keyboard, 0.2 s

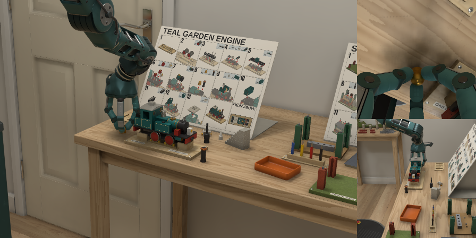R -154 603 1636, 0 100 -1, 87 -1 -50, 13, tips 0 -14 152, 14 8 152, -13 7 152. Base. Camera 1433, 1 33 94, 100 -2 0

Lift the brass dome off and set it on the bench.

> f6 s1 x13
